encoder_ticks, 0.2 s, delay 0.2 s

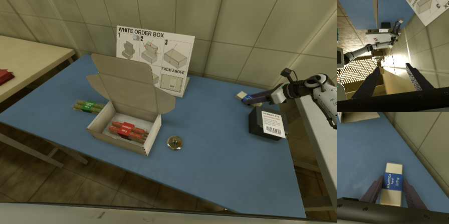R joints 51 42 -37 44 -94 64 -60, 657 -407 17, 47 40 -79, 65 -76 0, 57. L joints 91 38 -37 52 -52 101 127, 540 196 514, 0 -96 -29, 100 0 1, 78. Torso joints 344. Base. Head 3 52. Camera 145 4 527, 62 3 -78, 5 -100 0
2634,2532,1627,2550,981,2772,1369,57,3080,2483,1628,2636,1455,3201,3499,78,344,0,0,2048,2080,2636

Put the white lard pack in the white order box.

2641,2557,1624,2599,980,2795,1405,48,3080,2483,1628,2637,1455,3201,3499,78,344,0,0,2048,2080,2636
